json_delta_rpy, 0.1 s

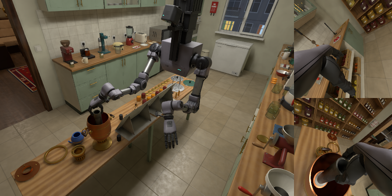R 694 -264 340, 0 0 -100, 79 -61 0, 49, tips 14 13 124, 23 77 125, 5 76 125, -12 40 58, -27 39 53. L 540 286 319, 4 25 -97, -83 -53 -17, 96, tips 15 12 123, 26 -105 124, 5 -106 125, -16 -106 122, -40 -102 103. Base. Camera 1188 607 1117, -65 -52 -55, -64 77 4

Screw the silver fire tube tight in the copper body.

{"right": {"rotation": {"roll": -0.1, "pitch": 0.0, "yaw": -9.7}, "grip": 0.35, "little": {"little_x": -0.2, "little_y": 0.8, "little_z": -1.2}}}
